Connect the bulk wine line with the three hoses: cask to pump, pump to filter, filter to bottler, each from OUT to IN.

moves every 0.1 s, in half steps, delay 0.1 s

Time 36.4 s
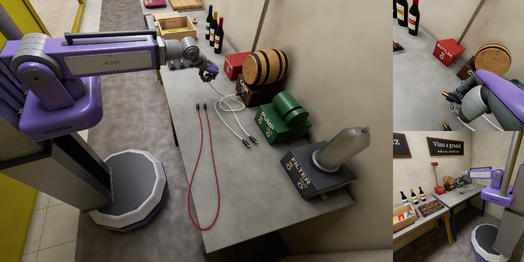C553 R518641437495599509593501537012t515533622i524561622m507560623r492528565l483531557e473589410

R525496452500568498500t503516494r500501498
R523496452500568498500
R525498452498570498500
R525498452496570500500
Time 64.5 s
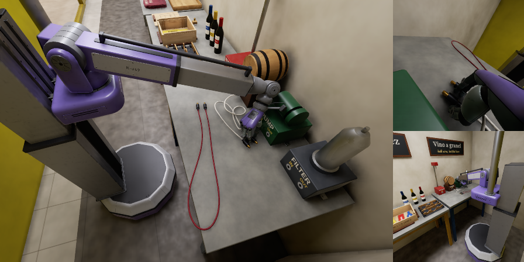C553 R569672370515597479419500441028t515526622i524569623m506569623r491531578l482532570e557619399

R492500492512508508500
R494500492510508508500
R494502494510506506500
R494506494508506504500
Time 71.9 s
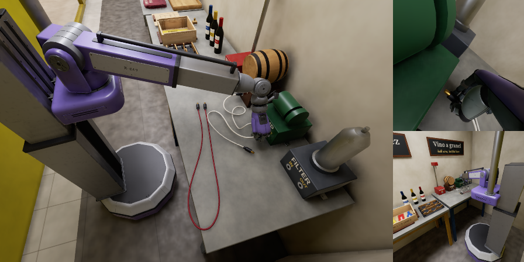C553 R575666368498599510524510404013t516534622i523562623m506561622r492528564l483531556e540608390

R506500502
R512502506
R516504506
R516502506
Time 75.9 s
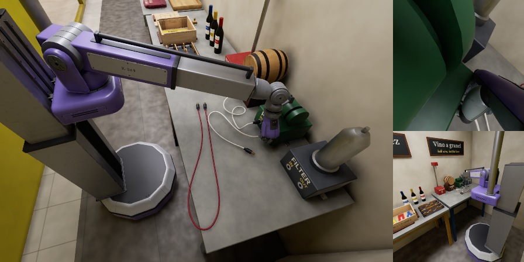C553 R583666370491593536522537410016t513534621i523566623m505564623r492529565l483531557e553606379

R490488498t502489501i501505500m501507500r500501506l500500505
R476474494t501494501i501502500m501502500l500501509
R454466487t500499501i501499500m501498500r499501503l500501505
R436464483500502500500i500498500r499501503
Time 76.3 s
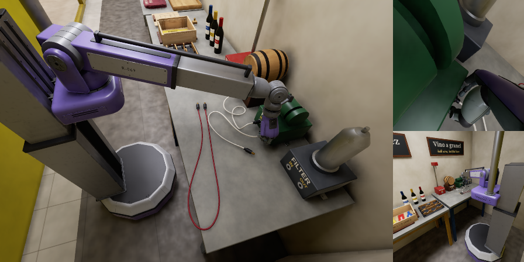C553 R580664370491593536522537410032t515524622i524571623m506571623r492530571l482531564e551604379

R434470487498512498500i500498500r499501503l500501502
R446478497494526498500r500501503l500501502
R462484509488542496500r500501503l500501502
R472486518484554496500l500501502
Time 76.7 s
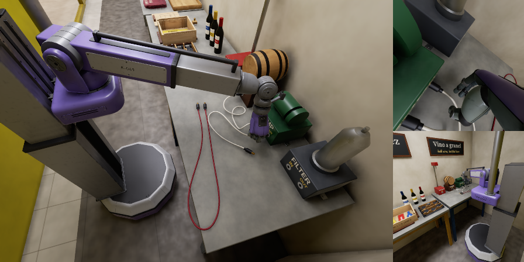C553 R569659368497594535512535407029t515526622i524569623m506569623r491531575l482532566e540599378

R474488524480562498500r500500502l500500504
R476488524480566500500
R476488524478568502500
R476486526478568504500
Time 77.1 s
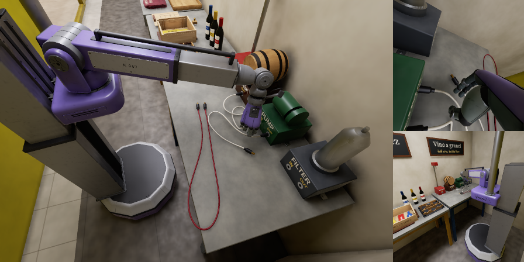C553 R565656372510597521472523407029t515526622i524569623m506569623r491531578l482532570e538598388

R478486526480568506500
R478488526482566508500
R480488524482564510500
R482490522484558510500
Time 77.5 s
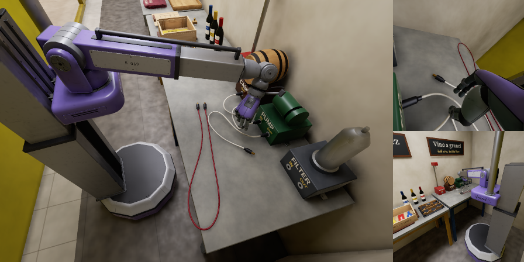C553 R560654376512599501433509427029t515526622i524569623m506569623r491531578l482532570e544599397

R488492516490546510500
R492494510494530508500
R496496504498516504500
hold
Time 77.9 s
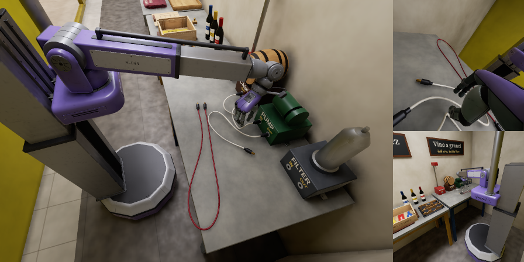C553 R558653379505600492415500448029t515526622i524569623m506569623r491531578l482532570e552600400

hold
hold
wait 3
R500506486500492500500
R504514468500482500500
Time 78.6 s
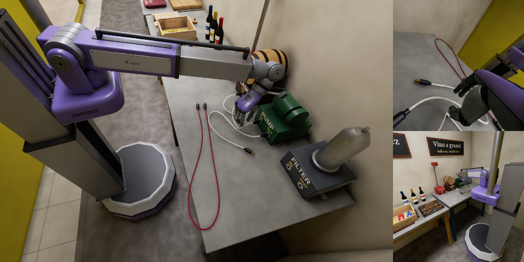C553 R558653379505600492414500449029t515526622i524569623m506569623r491531578l482532570e552600400

R507528440498468500500
R511536418498456500500
R513542406498448498500
R513542408498448498500
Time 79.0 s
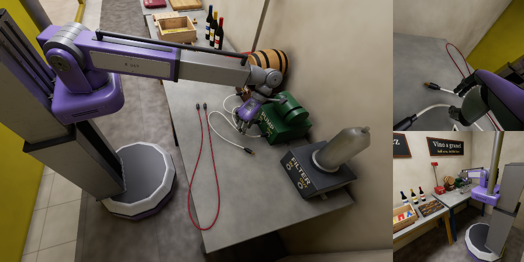C553 R560658369506600493425500434029t515526622i524569623m506569623r491531578l482532570e550604394

R509538432498460498500
R505534458498476498500
R502534480498488498500
R500532492
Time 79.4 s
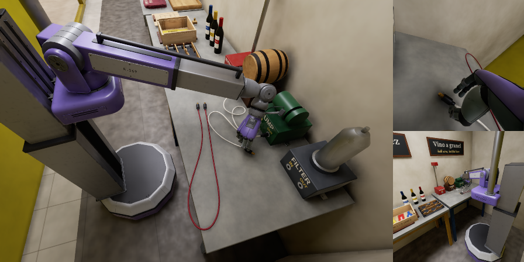C553 R562666355509599494446500416029t515526622i524569623m506569623r491531578l482532570e545611385

R498530498
R498526500
R498516500
hold
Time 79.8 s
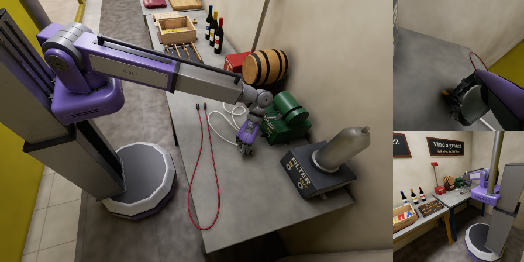C553 R562672354509599494448499415029t515526622i524569623m506569623r491531578l482532570e544617385

R500502500
R500502500
hold
Rt500504500i500496500m500497501
Rt500505500i500494500m500496501
Rt500505500i500494500
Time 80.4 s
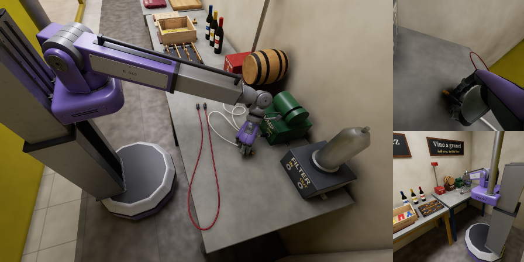C553 R562673354509599493448499415027t515526622i524568623m506569623r491531578l482532570e544618385

Rt500505500i500494499m500494500
Rt500505500i500494499m500493499
Rt500502500i500498500m500493499
Rt500500499i500501500m500494499
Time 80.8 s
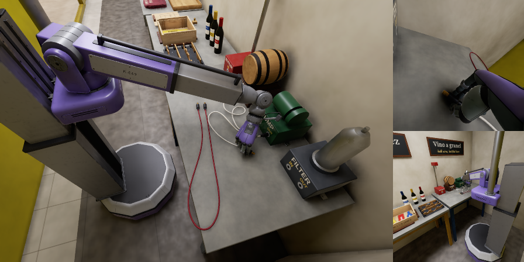C553 R562672354509599493448499415017t515531622i524562623m506564623r491531578l482532570e544617385

Rm500495500
Rm500495500
Rm500495500
Rt501502500i500498500m500499500
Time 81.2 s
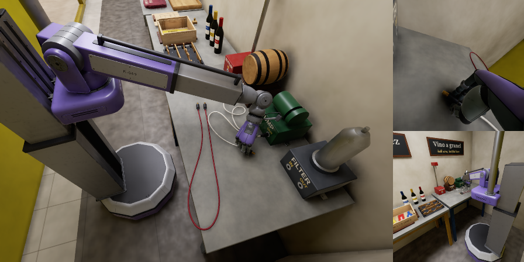C553 R562672354509599493448499415016t515531622i524563623m507560623r491531578l482532570e544617385

Rt501508498i499495499m499497498r500499498l501500499
Rt502515495i499492498m499494496r500499496l502499497
Rt502517494i498491498m499491496l502499496
R500496500r500499496l502499496
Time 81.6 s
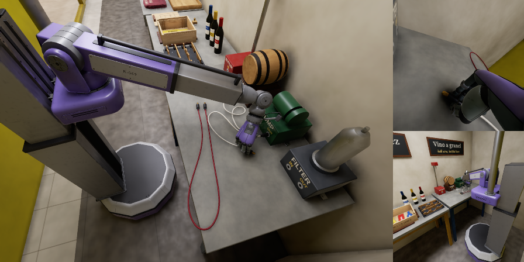C553 R562673354509599493448499415012t515532622i524561623m506559622r491531577l482532569e544618385

R500482498502498500500t501515495r500499496l502499496
R506472488500490500500m500493497r500499496l501499496
R512468474498480502500r500499496l501499496
R521476456496466504500t502516494r500499496l501500497
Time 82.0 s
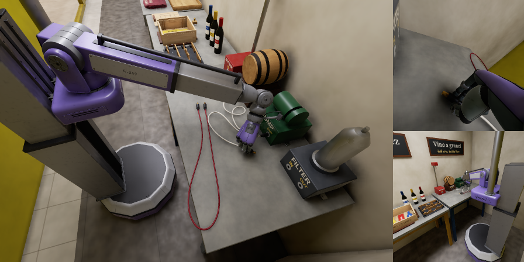C553 R563670353509599494450499413011t514533622i523560622m506558622r492530573l484530563e544615384

R531484440496452504500r500499496l501500498
R537492427494444504500r500499496l500501498
R541494421494438504500
R539496423492438504500r500500496l500501499
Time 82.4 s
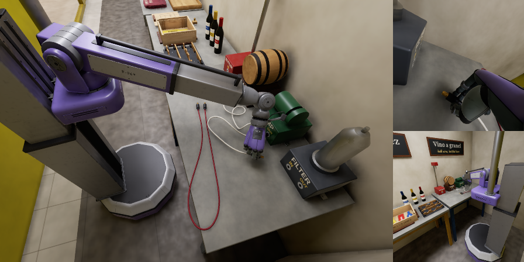C553 R568667342508600494477496403011t515533622i523560622m506558622r492529569l484530560e543613376

R537496427492442504500r500500496l500501498
R529496440492454502500
R521496456494466500500
R512496476496478498500t501516494r500501497
